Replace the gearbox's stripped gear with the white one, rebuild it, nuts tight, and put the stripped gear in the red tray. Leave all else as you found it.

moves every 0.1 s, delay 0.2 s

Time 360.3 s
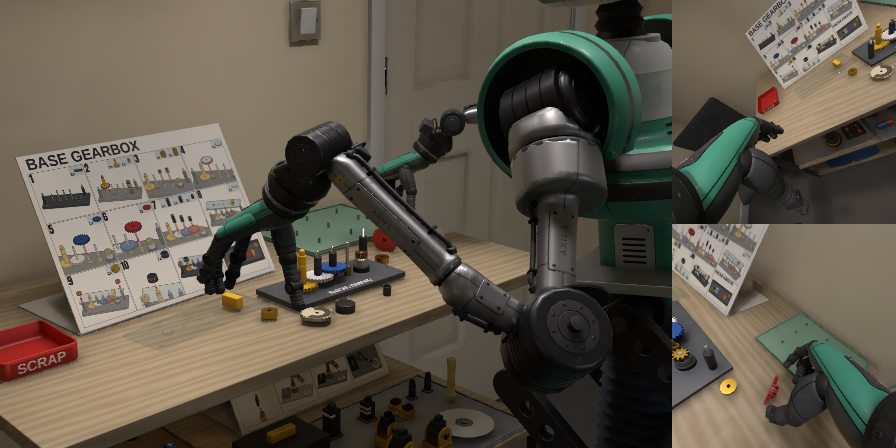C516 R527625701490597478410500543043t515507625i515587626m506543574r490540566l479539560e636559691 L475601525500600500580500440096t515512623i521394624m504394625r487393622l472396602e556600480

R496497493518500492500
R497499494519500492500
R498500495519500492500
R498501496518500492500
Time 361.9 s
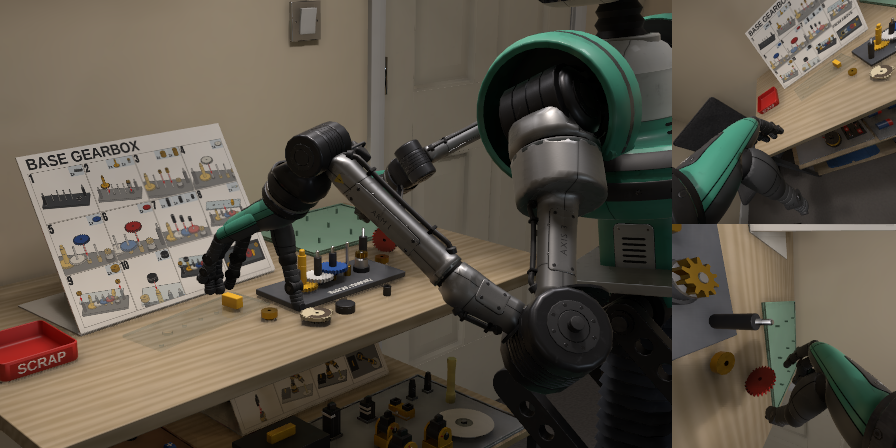C516 R525629698530571564410500543044t515507625i515587626m506543574r490540566l479539560e607563687 L475601525500600500580500440096t515512623i521394624m504394625r487393622l472396602e556599480

hold
hold
hold
R499506501500501500500
R498512502500502500500
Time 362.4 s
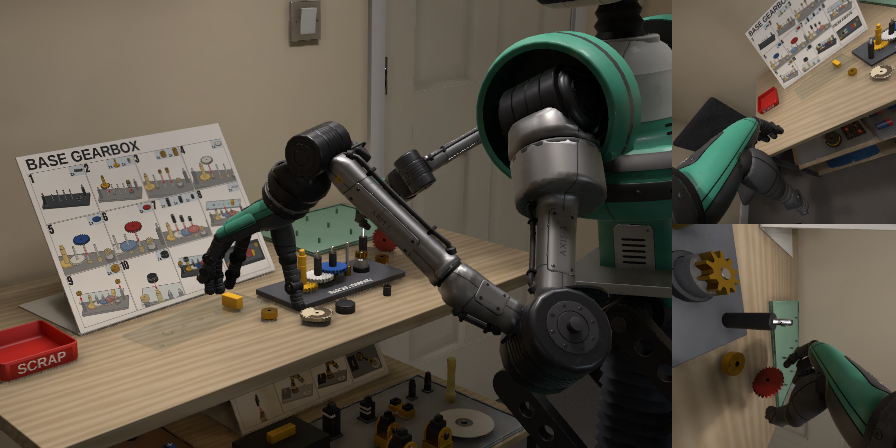C516 R525631698530571564410500543044t515507625i515587626m506543574r490540566l479539560e606563687 L475601525500600500580500440096t515512623i521394624m504394625r487393622l472396602e555600480

R498515501
R500513500
hold
R501503500
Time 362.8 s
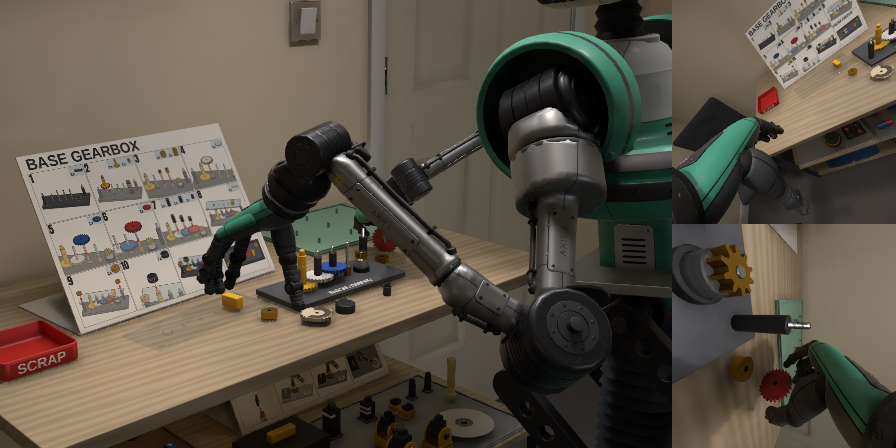C516 R525637699532571563411500545044t515507625i515587626m506543574r490540566l479539560e604566685 L475601525500600500580500440096t515512623i521394624m504394625r487393622l472396602e555600480

R500500500
Rt500504500i500496500
hold
Ri500496500
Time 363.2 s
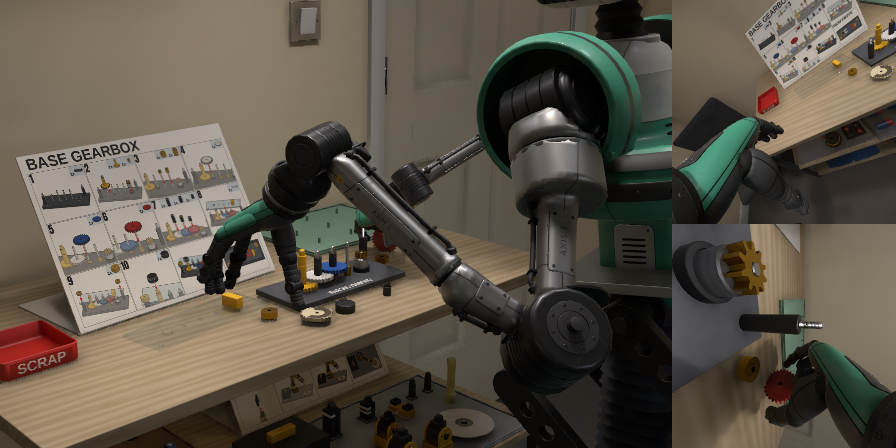C516 R525637699532571563411500545043t515507625i515587626m506543574r490540566l479539560e604566685 L475601525500600500580500440096t515512623i521394624m504394625r487393622l472396602e555600480

Rt500503500i500496500
Rt500503500i500495500
Rt500503500
Rt500503500i500495500
Rt500503500i500495500
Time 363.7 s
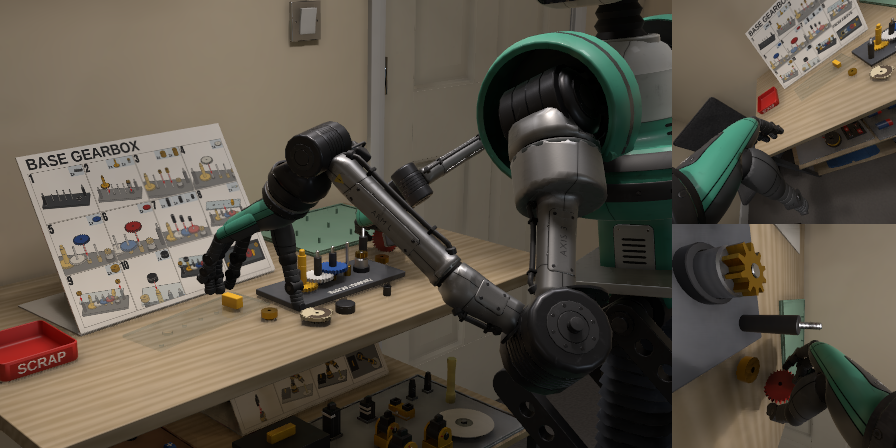C516 R525637698531571563411500545034t515512625i515580626m506543574r490540566l479539560e604566685 L475601525500600500580500440096t515512623i521394624m504394625r487393622l472396602e555600480

Rt500504500i500495500
Rt500504500i500499500
Ri500495499r500500499l500500499
Rt501509499i501489498m500500497r500500497l500500498
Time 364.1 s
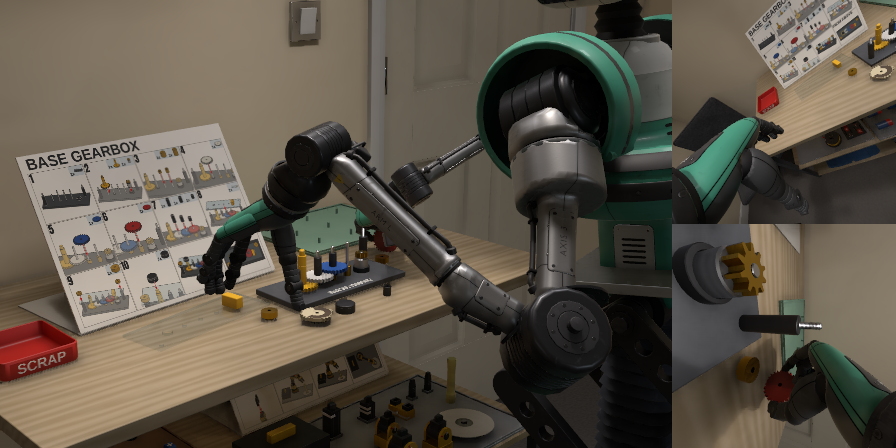C516 R525637699531571563411500545030t515514625i515576626m506543574r490540566l479539560e604566685 L475601525500600500580500440096t515512623i521394624m504394625r487393622l472396602e555600480

Rt501514498i501484497l501500497
Rm500500497r500500497
R500497500t501516497i501485497m500500497r500500497l501501497
R500493500i502485497m500500497
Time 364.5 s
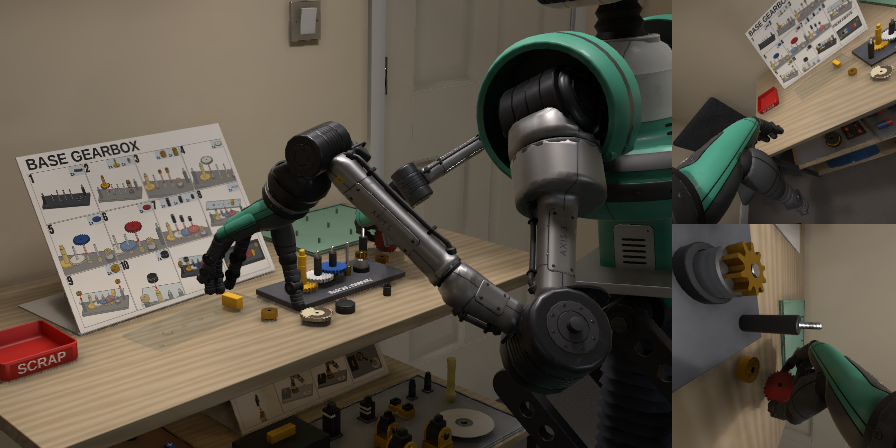C516 R525637699532571563411500545028t515516625i515575625m506543571r490540564l479539557e604566685 L475601525500600500580500440096t515512623i521394624m504394625r487393622l472396602e555600480

R500491501497500501500m500500497r500500497l500500498
R501494501492500504500t501515498m500500497r500500497l500500498
R501497502487500506500
R502498503485500507500m500500497r500501497l500501498
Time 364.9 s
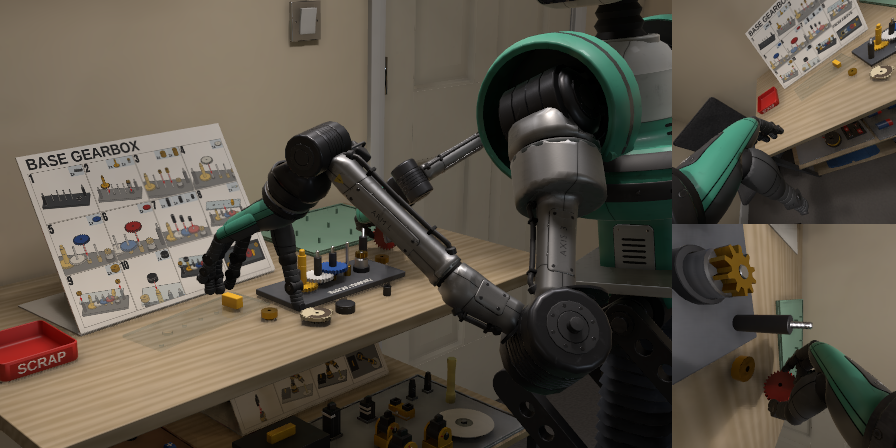C516 R525635699530575560410500545028t515516624i515575625m506543567r491540560l479539554e606565686 L475601525500600500580500440096t515512623i521394624m504394625r487393622l472396602e555600480

R502498503483500508500
R502498503482500508500e522493507
R501498503482500509500m500501498r499501498l500501499
R501498503482500509500
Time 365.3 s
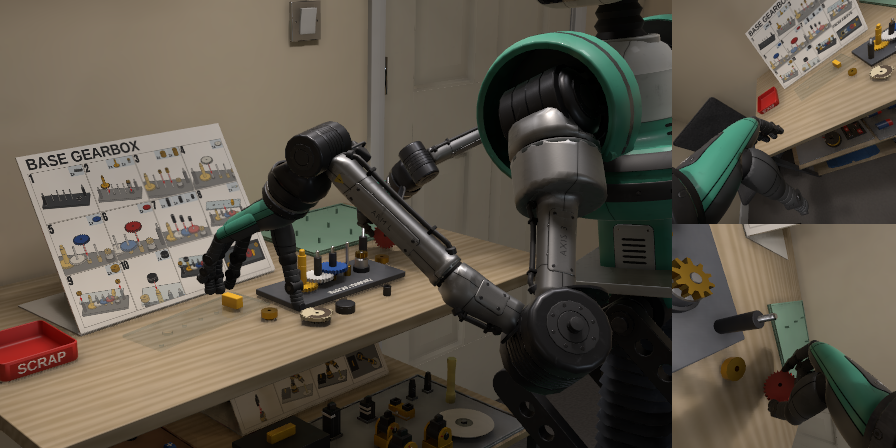C516 R525635699521589541410501545028t515516624i515575625m506543565r491541558l479540552e615563689 L475601525500600500580500440096t515512623i521394624m504394625r487393622l472396602e555600480

R502499503482500508500
R502499504482500508500
R502499503482500509500m500501500r500502499l500501499
R502499503483500509500
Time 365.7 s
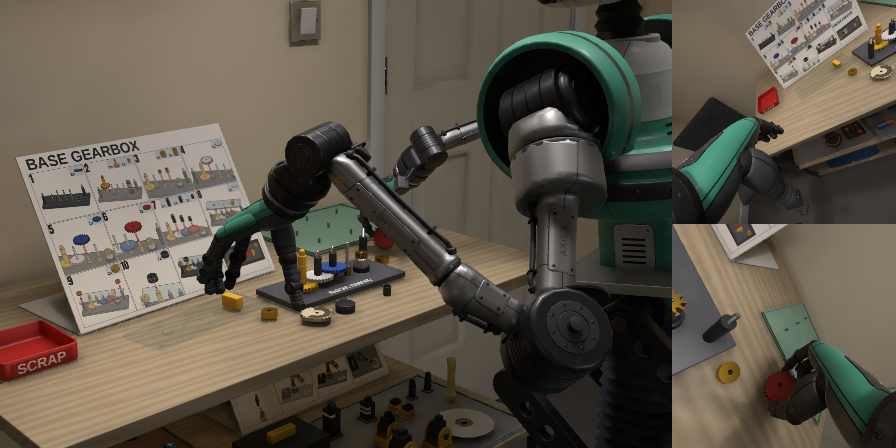C516 R525635699511597520410501544029t515516624i515575625m506544563r490542556l478541552e624562691 L475601525500600500580500440096t515512623i521394624m504394625r487393622l472396602e556600480

R502499504483501509500
R502500504482501508500
R501500503482500508500
R502501503482500509500
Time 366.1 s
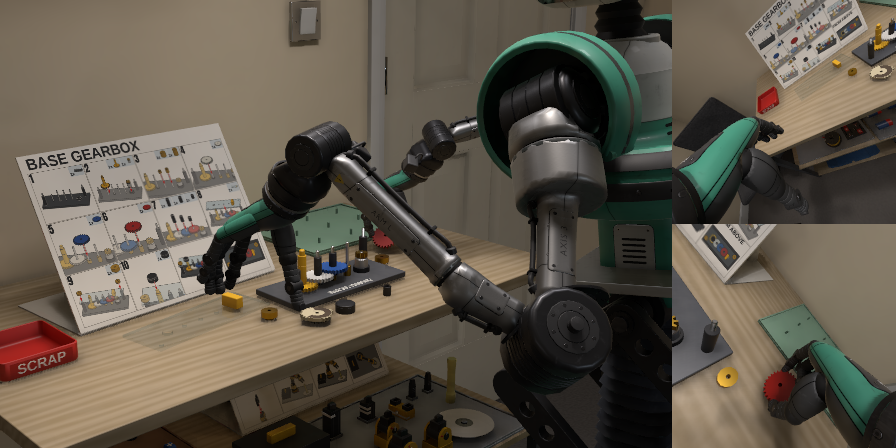C516 R525635699498600496411500545029t515516624i515575625m506545563r490543555l478542551e630562691 L475601525500600500580500440096t515512623i521394624m504394625r487393622l472396602e556600480

R502502503482500509500e507500500
R502502504482500509500
R501503503482500508500
R502505503482500508500
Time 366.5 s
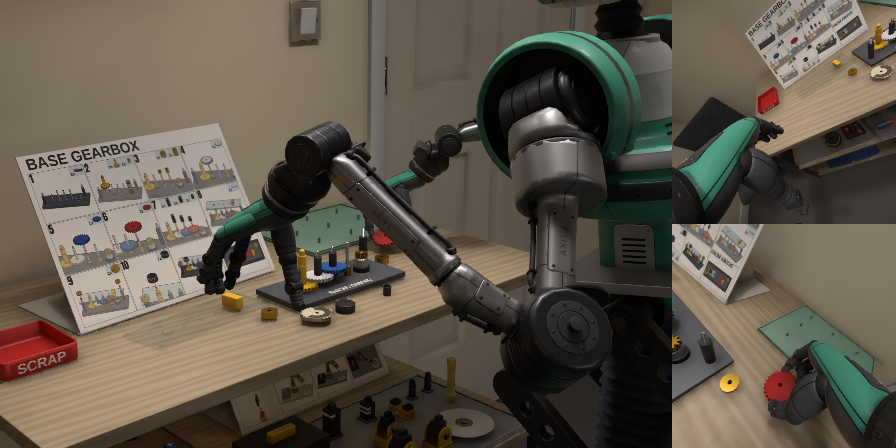C516 R526635700486595471410500544029t515516624i515575625m506545563r490543555l478542551e633563691 L475601525500600500580500440096t515512623i521394624m504394625r487393622l472396602e556600480

R501505502482500509500
R501506502483501509500
R501505502484500508500
R501504502487500507500
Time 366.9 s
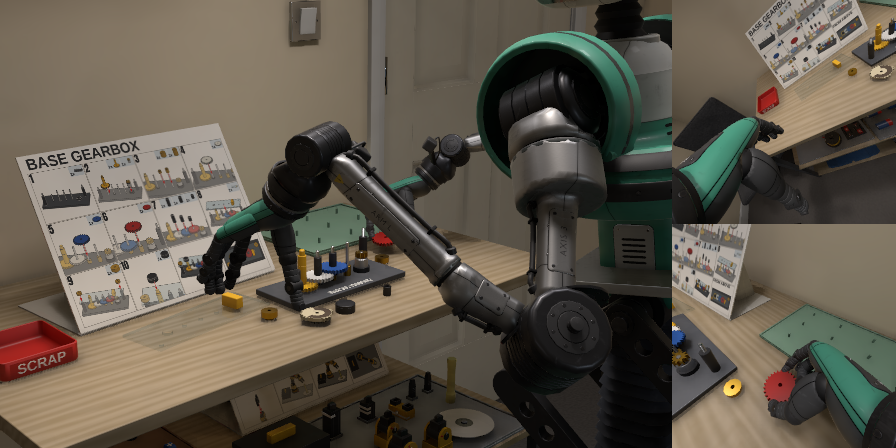C516 R526637700474580446411501545029t515516624i515575625m506545563r490543555l478542551e634570689 L475601525500600500580500440096t515512623i521394624m504394625r487393622l472396602e555600480

R501502501492500505500
hold
R500500499499500500500
hold
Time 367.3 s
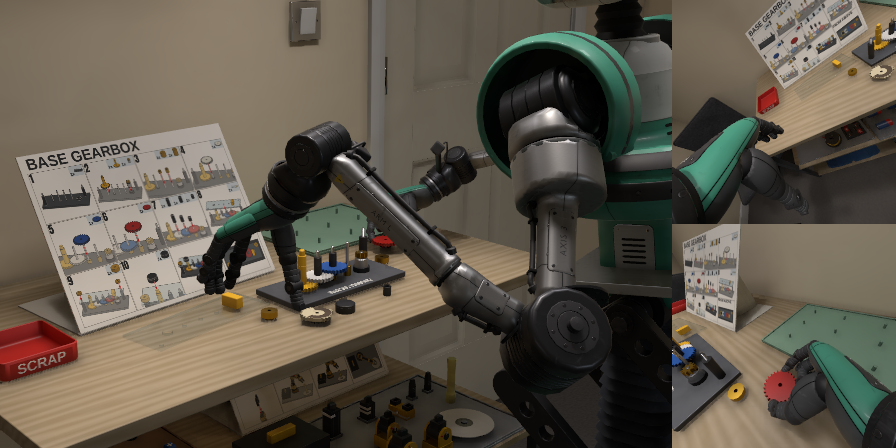C516 R526638701468571437410500545029t515516624i515575625m506545563r490543555l478542551e633576687 L475601525500600500580500440096t515512623i521394624m504394625r487393622l472396602e555600480

hold
R500500500
R500503500
R500505500
R500505500
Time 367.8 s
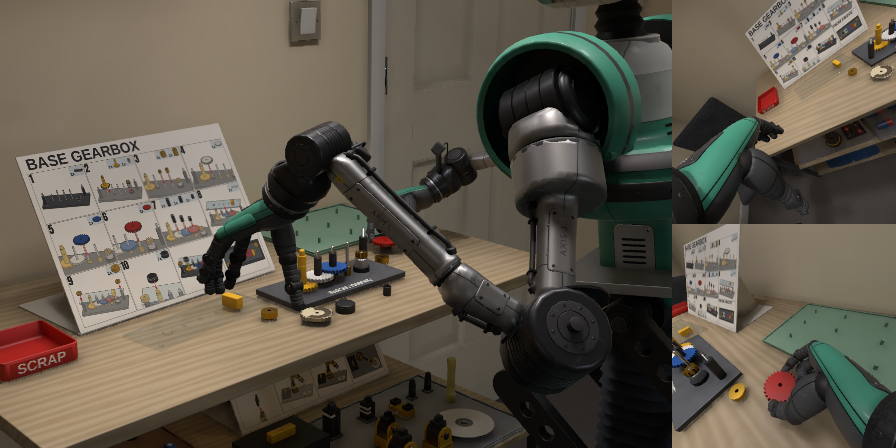C516 R526638700469571437410500545029t515516624i515575625m506545563r490543555l478542551e633576686 L475601525500600500580500440096t515512623i521394624m504394625r487393622l472396602e555600480

R500503500t500515497
R501503500
R501504500
R500504500
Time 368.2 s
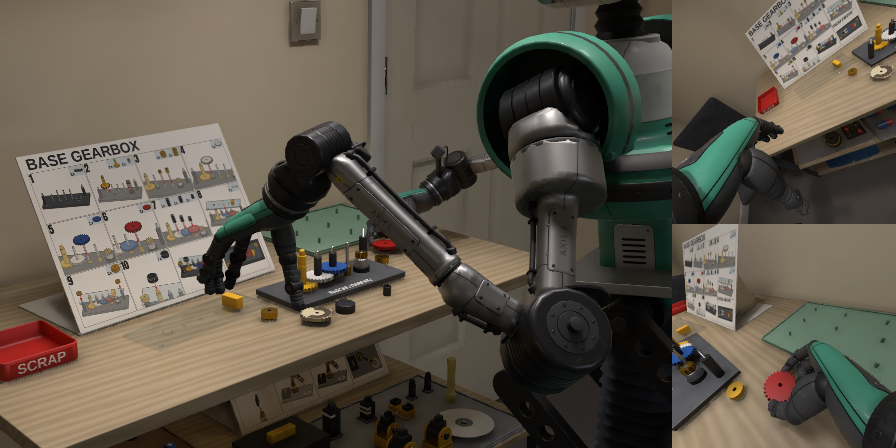C516 R526640701469571437410500545029t515516624i515575625m506545563r490543555l478542551e633577686 L475601525500600500580500440096t515512623i521394624m504394625r487393622l472396602e555600480

R500499500
hold
hold
hold
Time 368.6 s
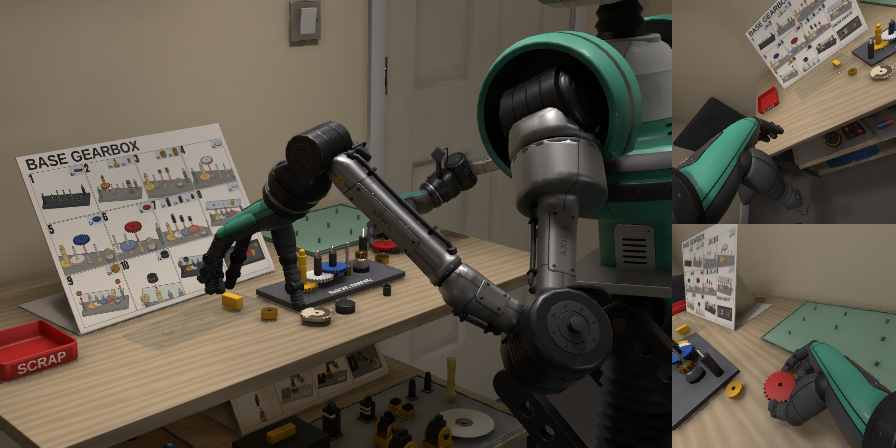C516 R526640701469571437410500545029t514516624i515574625m506545563r490543555l478542551e633577686 L475601525500600500580500440096t515512623i521394624m504394625r487393622l472396602e556600480

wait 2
Rt501511499i501489498
Rt500504500i500496500
R500500499t500499500i500501500
Rt500499500
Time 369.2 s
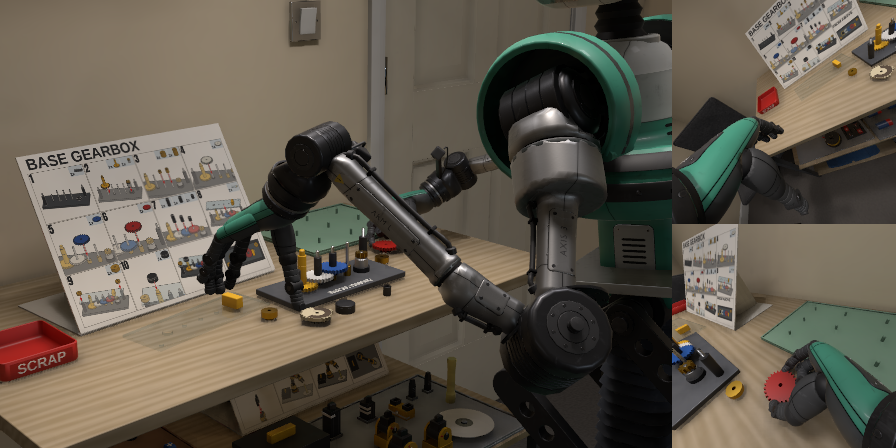C516 R526640701469571437410500545030t514515624i515575625m506545563r490543555l478542551e633577686 L475601525500600500580500440096t515512623i521394624m504394625r487393622l472396602e555600480

Rt500498500i500502500
Rt500498500i500502500
Rt500495500i500507500m500499502r500499501l500499501
Rt501494500i500508500m500499505r500499502l501497503
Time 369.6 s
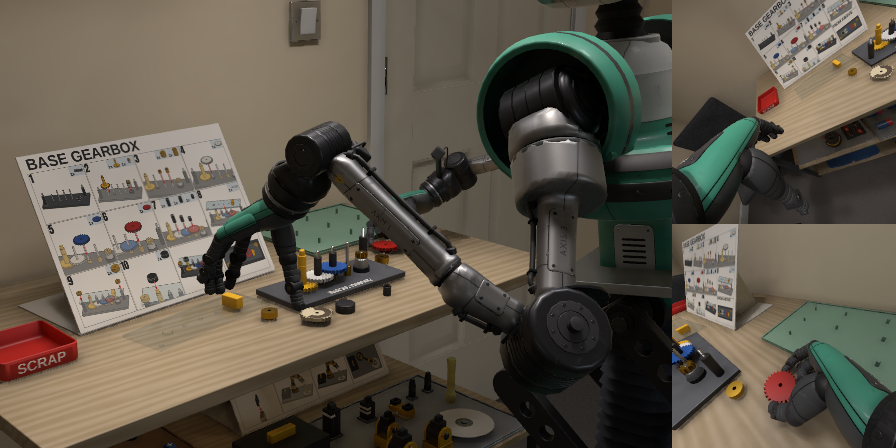C516 R526640700469571437410500545033t514513624i515577625m506545563r490543555l478542551e633577686 L475601525500600500580500440096t515512623i521394624m504394625r487393622l472396602e555600480

Rt501496500i500507500m500498507r500498506l501498505
Rm500499507r500499504l500499503
Rm500500506r500498506l500501504
Rr500499505l500499504
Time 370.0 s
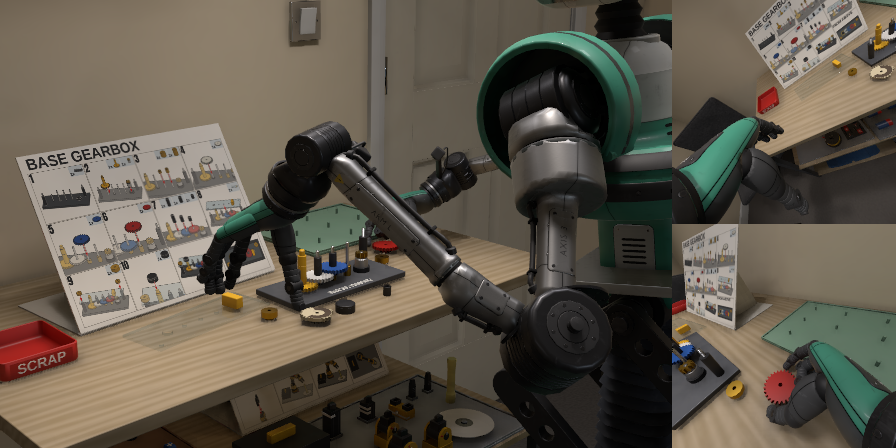C516 R526640700469571437410500545041t515508624i515585625m506543569r490541559l479540554e633577686 L475601525500600500580500440096t515512623i521394624m504394625r487393622l472396602e555600480

R500498500r500499505l501499504
R500493500m500500501r500500502
R500488500r500500501
R500489499504500498500
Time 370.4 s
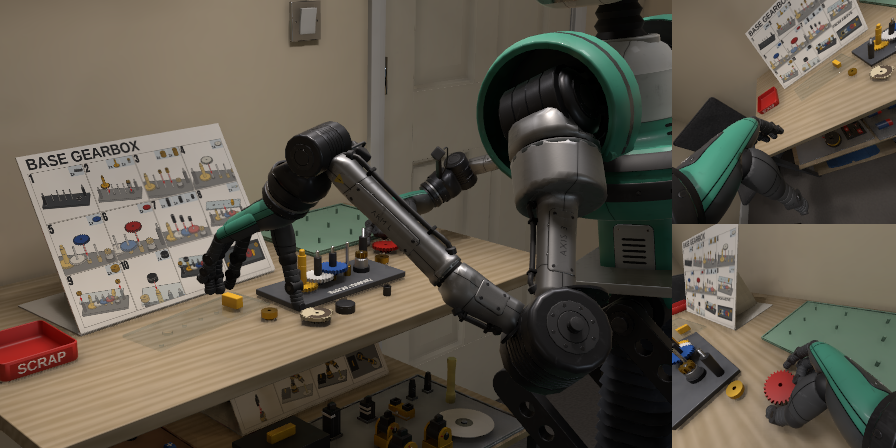C516 R526639700469571437411500545042t515508624i515586625m506544574r490540566l479539559e633577686 L475601525500600500580500440096t515512623i521394624m504394625r487393622l472396602e555600480

R500494499509499496500
R499496498513499494500
R499497498515499493500
R499496497516499493500
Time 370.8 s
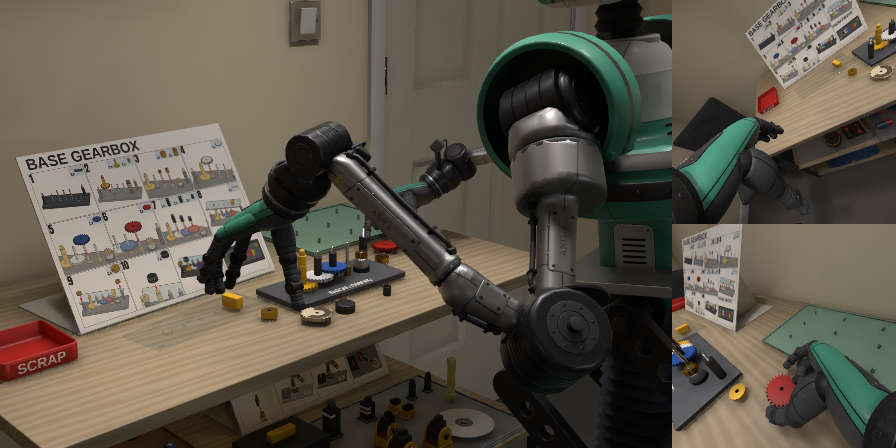C516 R526637700472577442410500544042t515508624i515586625m506544574r490540566l479539559e634572688 L475601525500600500580500440096t515512623i521394624m504394625r487393622l472396602e555600480

R499497497517498493500
R499497497517498493500
R499497497516499492500
R499497497516499492500e494486503
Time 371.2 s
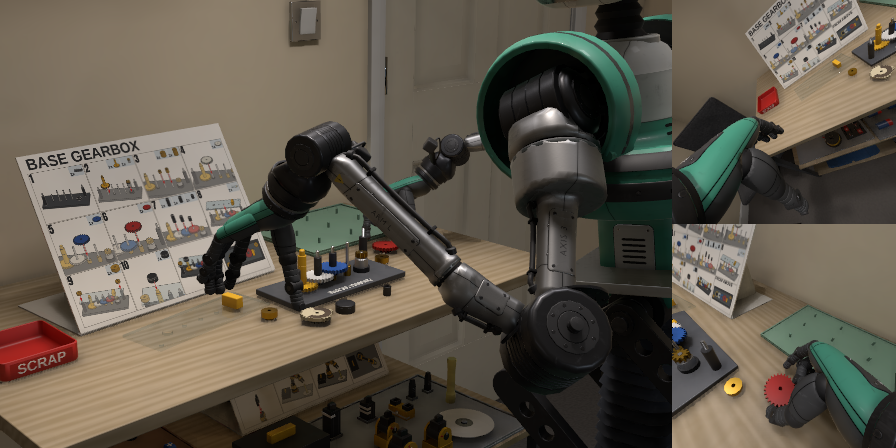C516 R526636700481590461409500542042t515508624i515586625m506544574r490540566l479539559e634565690 L475601525500600500580500440096t515512623i521394624m504394625r487393622l472396602e555600480

R499497497517499493500
R499497497517498493500
R499498498516499493500
R499499499513499494500
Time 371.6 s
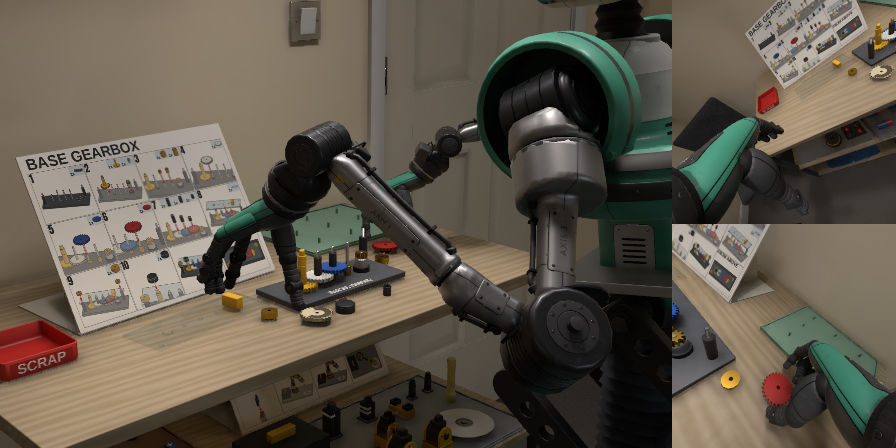C516 R526635699492598483409500541042t515508624i515586625m506544574r490540566l479539559e631561691 L475601525500600500580500440096t515512623i521394624m504394625r487393622l472396602e556600480

R499499499510499496500
hold
R500499499502500499500
hold
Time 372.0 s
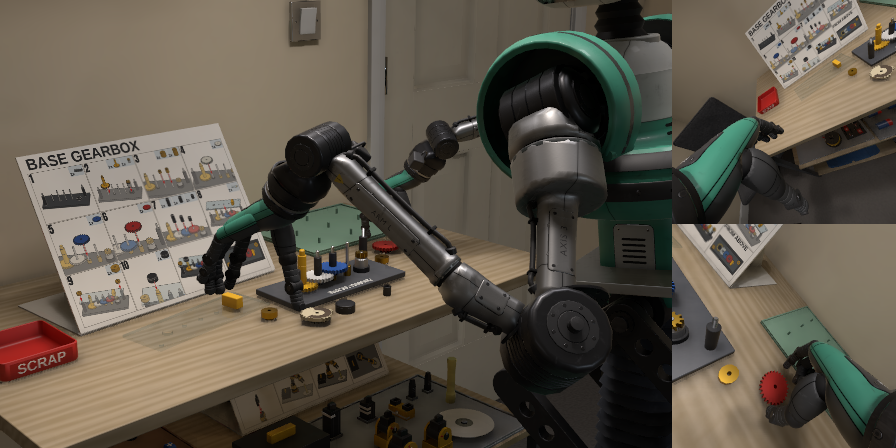C516 R526635699499600499408500540042t515508624i515586625m506544574r490540566l479539559e629560691 L475601525500600500580500440096t515512623i521394624m504394625r487393622l472396602e556600480

hold
R500505500
R501511500
R501513500
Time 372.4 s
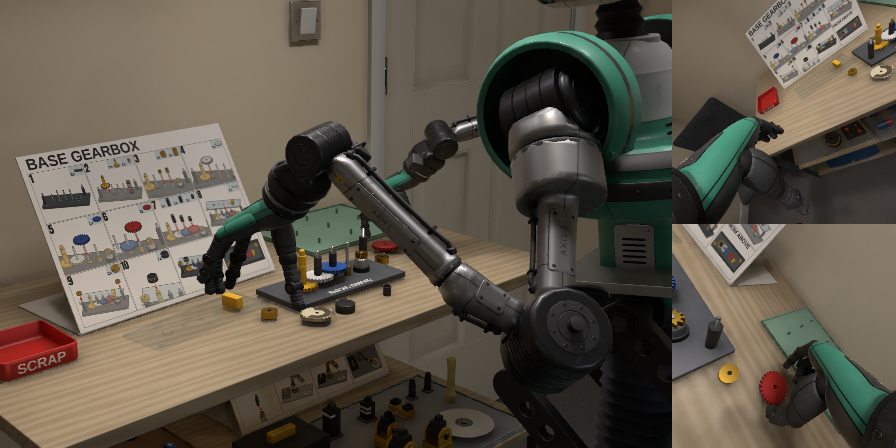C516 R526635699500600500408500540042t515508624i515586625m506544574r490540566l479539559e629561691 L475601525500600500580500440096t515512623i521394624m504394625r487393622l472396602e556600480

R500511500
R500507499
hold
hold
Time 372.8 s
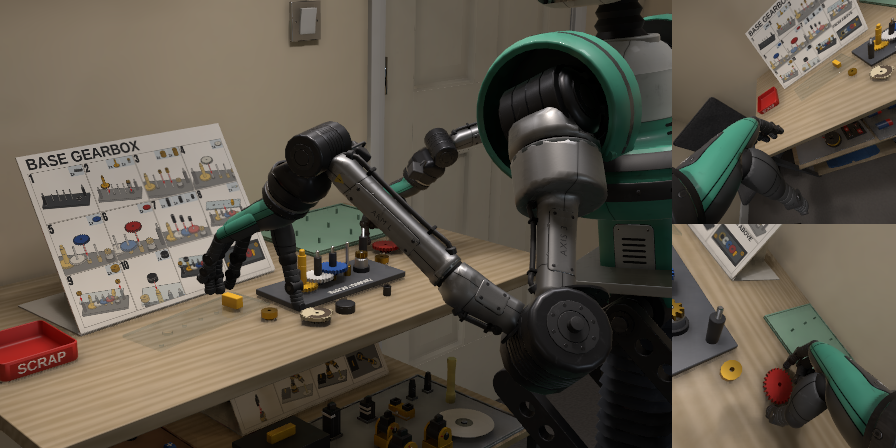C516 R526640699500600500408500540042t515508624i515586625m506544574r490540566l479539559e628563691 L475601525500600500580500440096t515512623i521394624m504394625r487393622l472396602e556600480

Rt500503500i500497500
Rt500505500i500495500
Rt500505500i500495500
Rt500504500i500495500
Rt500504500i500495500
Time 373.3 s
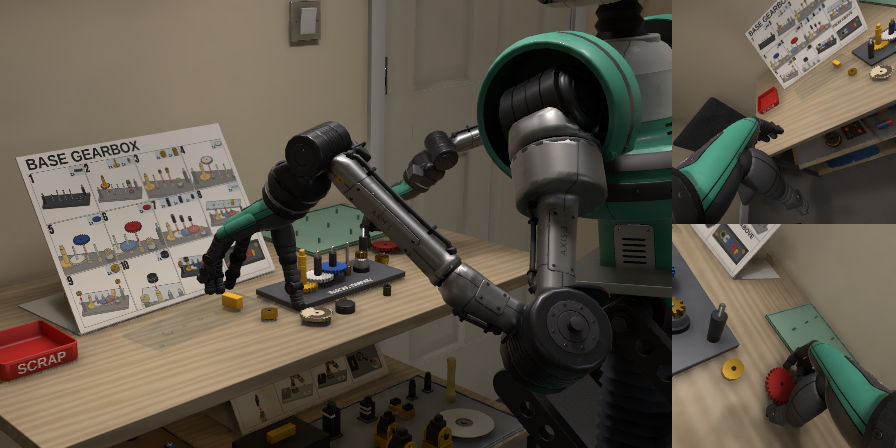C516 R526640699500600500408500540036t515512624i515581625m506544574r490540566l479539559e628563691 L475601525500600500580500440096t515512623i521394624m504394625r487393622l472396602e556600480

Ri500495500
Rt500504500i500495500
Rt500499500i500499500
Rt501506500i501494499m500500499r500500499
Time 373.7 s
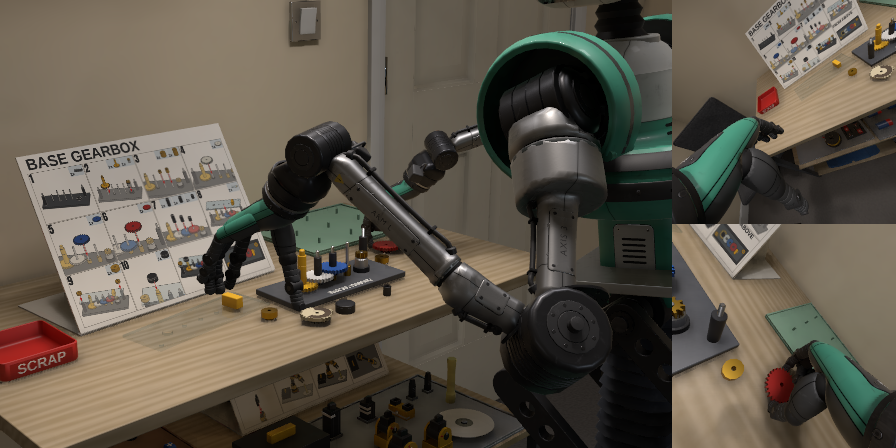C516 R526640699500600500408500540031t515515624i515577625m506544574r490540566l479539559e628563691 L475601525500600500580500440096t515512623i521394624m504394625r487393622l472396602e556600480

Rt501513499i501488498m500500497r500500497l500500498
R500498500t501518497i501483497l501500497e499496501
R500487500i501484497m500500497r500500497e501492502
R500473501t501518497i502482497m500500497r500500497l501501497e505489502
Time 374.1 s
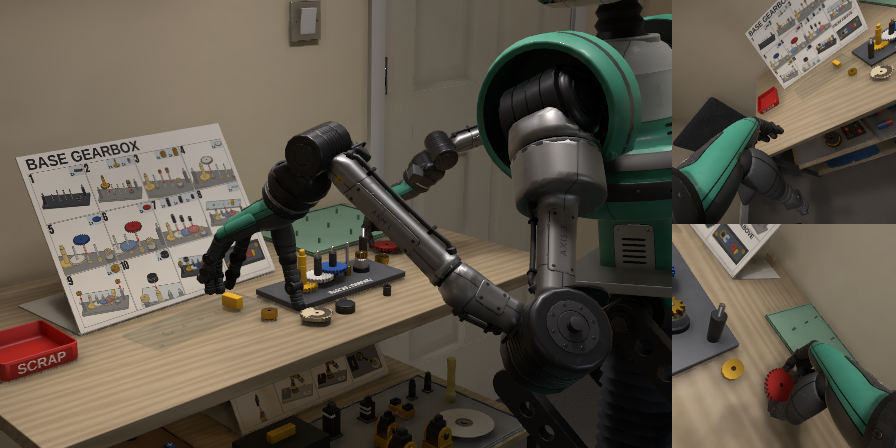C516 R526640699500600500408500540028t515516624i515575625m506544571r490540564l479539558e628562691 L475601525500600500580500440096t515512623i521394624m504394625r487393622l472396602e556600480

R500460500m500500497r500500497e508486502
R500452498m500500497r500500497l500500498e507481503
R495451489m500500497r500500497l500500498e502484502
R490457479e494489501
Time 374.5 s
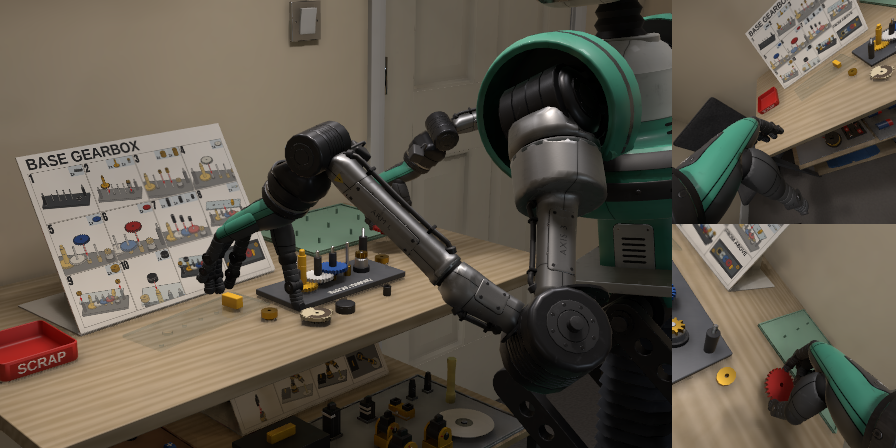C516 R526625699500600500408499540028t515517624i515575625m506544568r490540560l479540555e631556692 L475601525500600500580500440096t515512623i521394624m504394625r487393622l472396602e556600480

R483471465m500500497r500501498l500501498e484493500
R481487456e476498499
R478496451e471500498
R477498451m500501498r499501499l500501499
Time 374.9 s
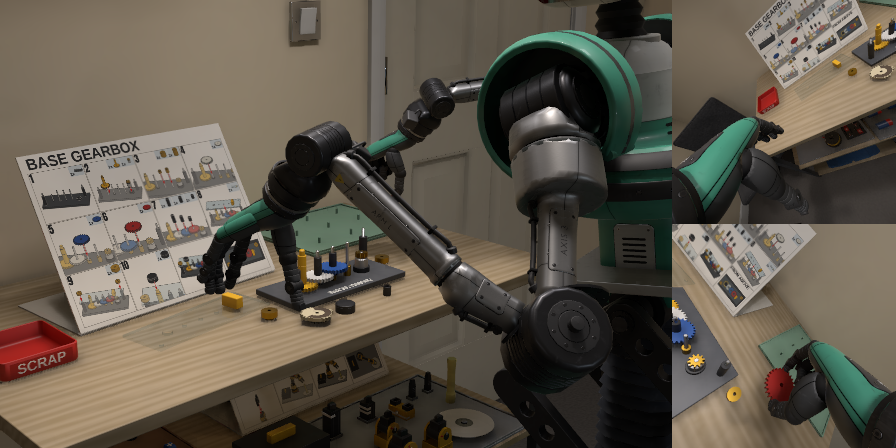C516 R520613686500600500408500540028t515517624i515575625m506544565r491541558l479540552e626553692 L475601525500600500580500440096t515512623i521394624m504394625r487393622l472396602e556600480

R478499450
R478499450
R479502453r500501499
R482505458e467504488
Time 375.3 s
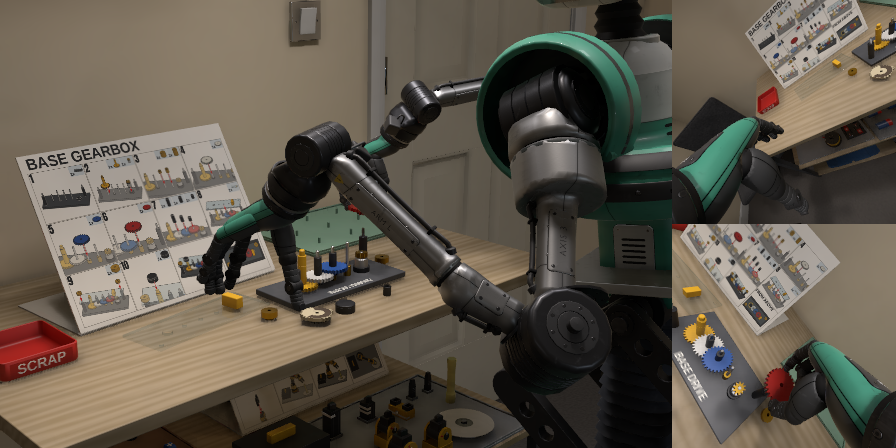C516 R509613664500600500408500540028t515516624i515575625m506545563r490541557l478541551e611555690 L475601525500600500580500440096t515512623i521394624m504394625r487393622l472396602e555600480

R489513473e479505491
R495519488e490507495
R500516498
hold
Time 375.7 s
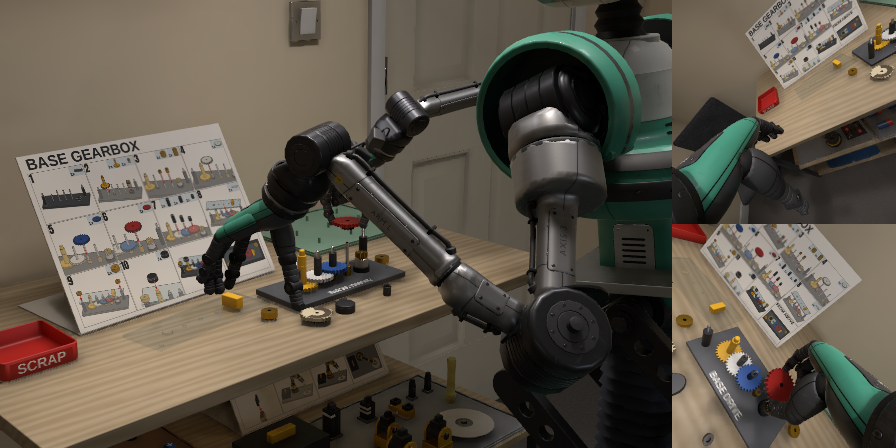C516 R505619654500600500408500540028t515517624i515575625m506545563r490542556l478541551e602557686 L475601525501600500580500440096t515512623i521394624m504394625r487393622l472396602e556600480

hold
hold
R500502499
R500504499
hold
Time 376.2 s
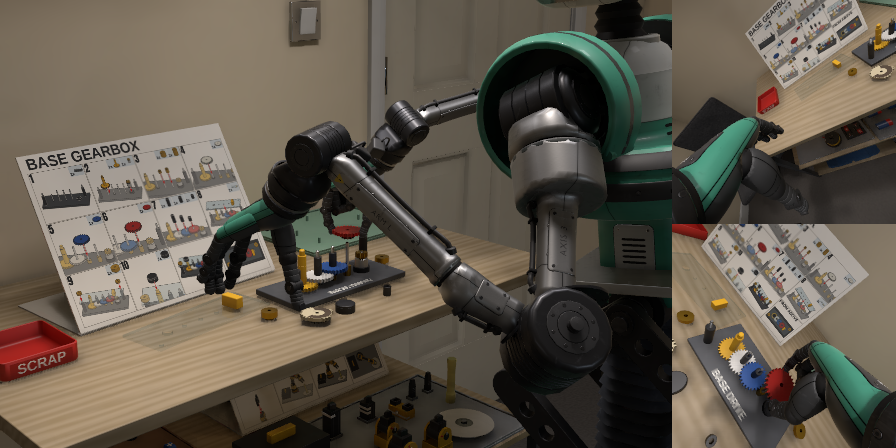C516 R505619654500600500408500540028t515516624i515575625m506545563r490542556l478541551e602558686 L475601525500600500580500440096t515512623i521394624m504394625r487393622l472396602e555600480

R500501500
hold
hold
hold
R500500499
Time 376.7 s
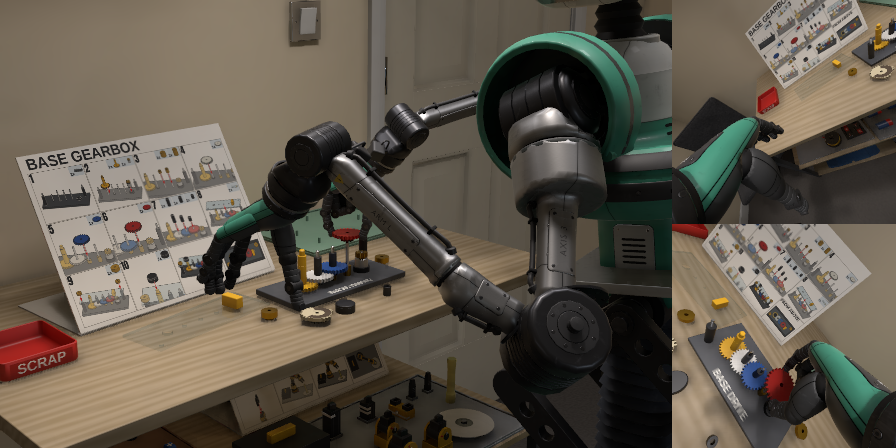C516 R505620654500600500408500540028t515516624i515575625m506545563r490542556l478541551e601558686 L475601525500600500580500440096t515512623i521394624m504394625r487393622l472396602e555600480

R500501499
R500503499
R501504500499500500500
R501503500
R500503500
R500504500
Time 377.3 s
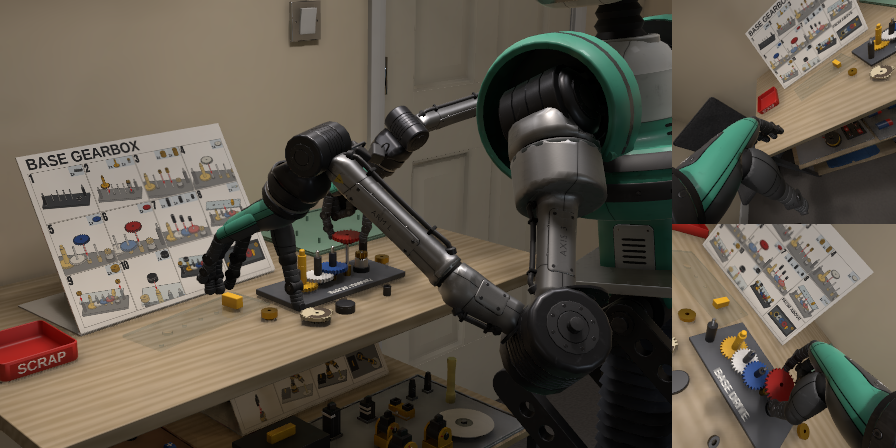C516 R505622654500600499408500540028t515517624i515575625m506545563r490542556l478541551e602559686 L475601525500600500580500440096t515512623i521394624m504394625r487393622l472396602e555600480

hold
hold
hold
R500507500
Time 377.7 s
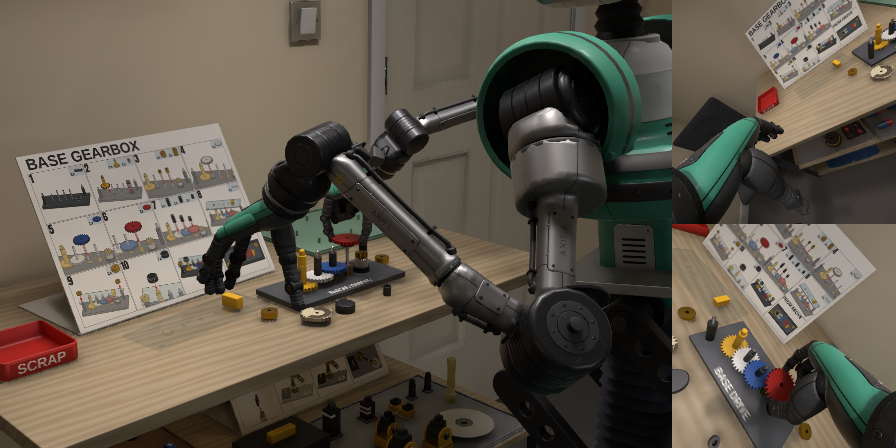C516 R505623654500600499408500540028t515517624i515575625m506545563r490542556l478541551e601560685 L475601525500600500580500440096t515512623i521394624m504394625r487393622l472396602e555600480

R500515500
R500519499
R500517499
R500514500
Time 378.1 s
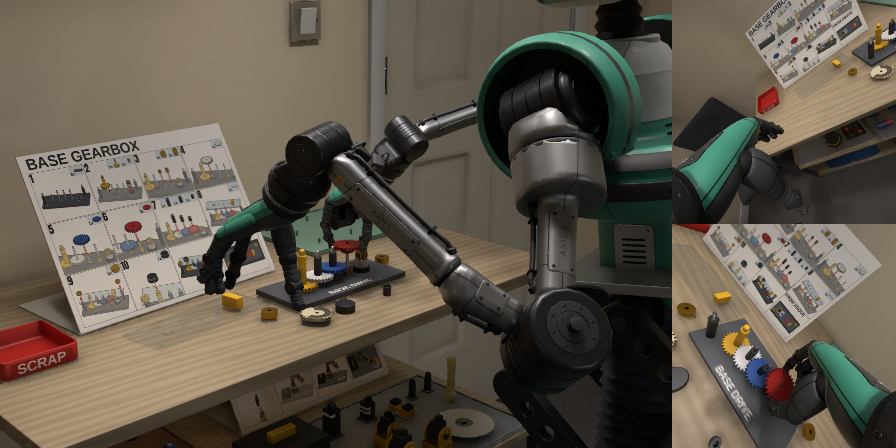C516 R505628654500600499408501540028t515517624i515575625m506545563r490542556l478541551e601562685 L475601525500600500580500440096t515512623i521394624m504394625r487393622l472396602e555600480

R501511500t500513498i501486498r500501500
Rt500505500i500495500
R500502500t500499500i500501500r500499500
R500501500t500499500r500499500
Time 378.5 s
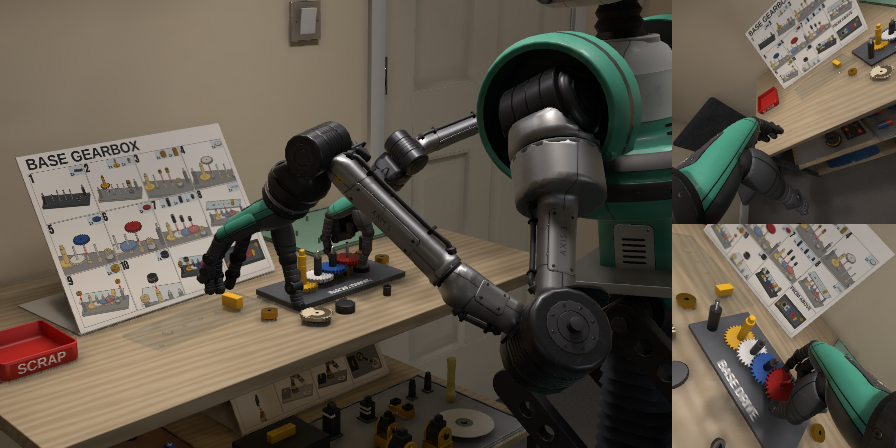C516 R505632654500600499408500540029t514516624i514576626m506545563r490543556l478541551e601564684 L475601525500600500580500440096t515512623i521394624m504394625r487393622l472396602e555600480

Rt501498500i501502500
Rt500498500i500502500
Rt500494500i500506500m500500502r500500501l500499501
Rt500494500i500507500m500499506r500499502l500499504
Rt500496500i500505500r500499506l500499503
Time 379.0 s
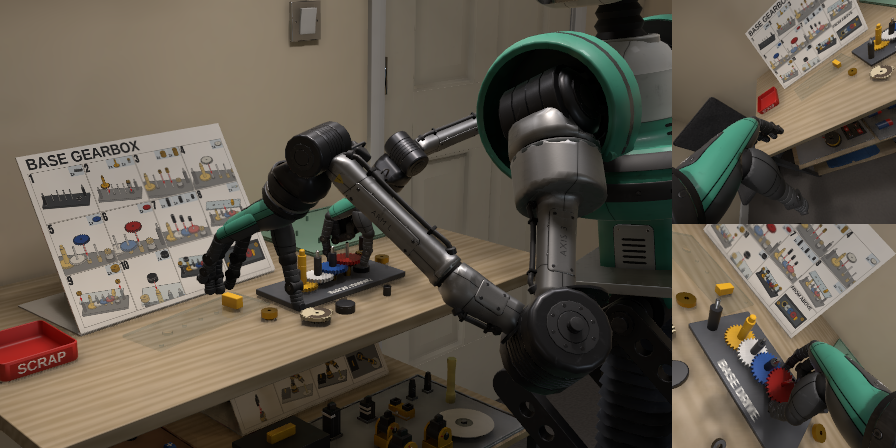C516 R505633654500600499408500540033t515514624i515579626m506545563r490542556l478541551e601565684 L475601525500600500580500440096t515512623i521394624m504394625r487393622l472396602e555600480

Rm500500506r500499505l501499506
R500498500m500500506
R500489500m500500506r500500502l501499504
R500480500r500500502l500500502e500488503
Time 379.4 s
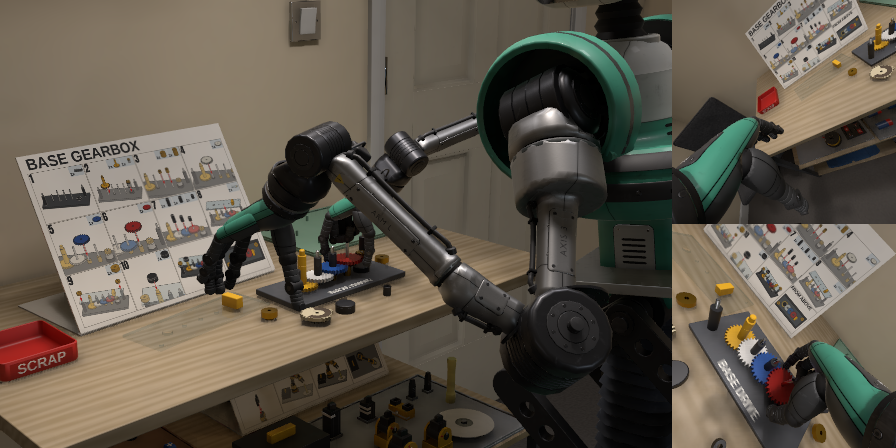C516 R505632654500600499408500540040t514509624i515584626m506544569r490540562l479540556e601565684 L475601525500600500580500440096t515512623i521394624m504394625r487393622l472396602e555600480

R500473500m500500502r500500502
R502472498500499500500t500502500i500499500r500500503l500500501
R509476491500495500500t500508500i500493500
R518483483501491500500t500511500i500489500
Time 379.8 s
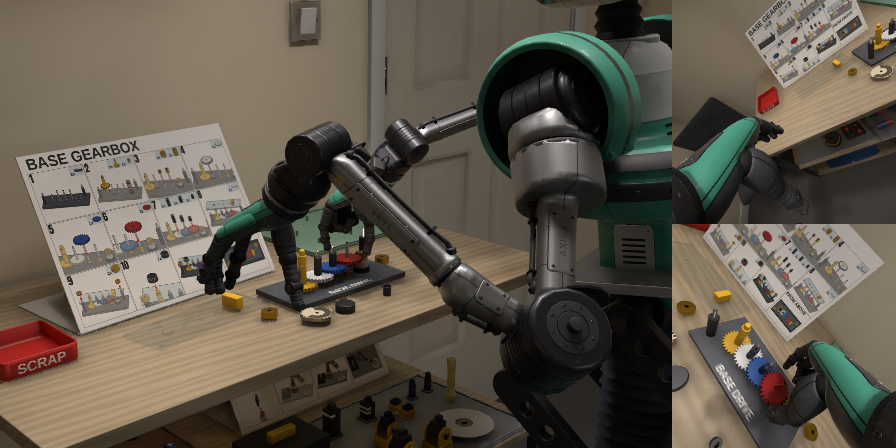C516 R505624654500600499408500540040t515509624i515584626m506544574r490540564l479539559e602560686 L475601525500600500580500440096t515512623i521394624m504394625r487393622l472396602e555600480

R527491474501486500500t500511500i500489500
R531498471500483500500t500510500i500488500e518496507
R529507472500483499500t500508500i500493500e515499505
R523515478500486499500t501500500i500496499e511504503
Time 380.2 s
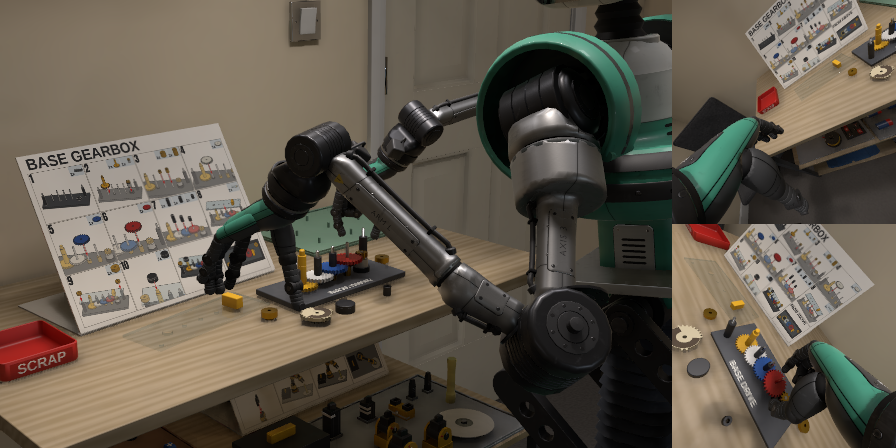C516 R515618644499600500403499522022t514521625i515572626m506544575r490540566l479539560e608558688 L475601525500600500580500440096t515512623i521394624m504394625r487393622l472396602e555600480

R515525485500492500500t501506499i501490498m500500498r500500498l500500499e505511500
R508533492499497500500t500502500i500499500m500500499r499500500l501500500e502515498
R503532496t500506499i500494499r500500499l500500499
R501527499t500500501i500504500m500500501r500500501l500500501
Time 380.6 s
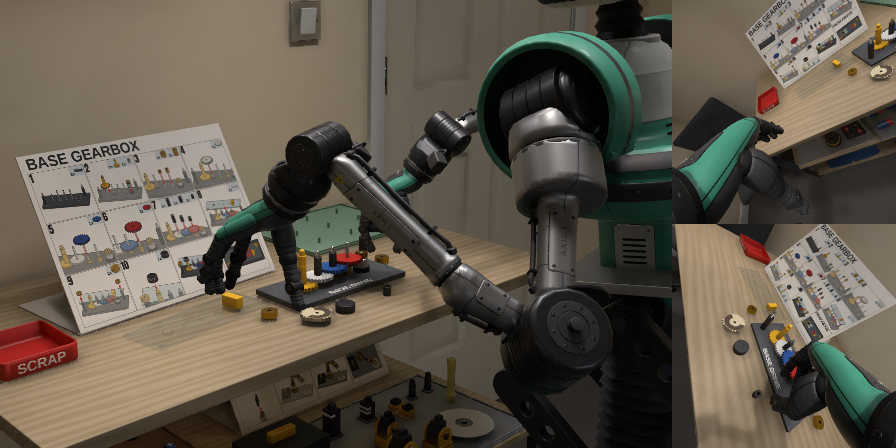C516 R521626638499600501400499509013t515525624i516564625m506544574r490540565l479539559e610561688 L475601525500600500580500440096t515512623i521394624m504394625r487393622l472396602e555600480

R501516500i500502500
hold
R500500500
Rt500500499l500500499
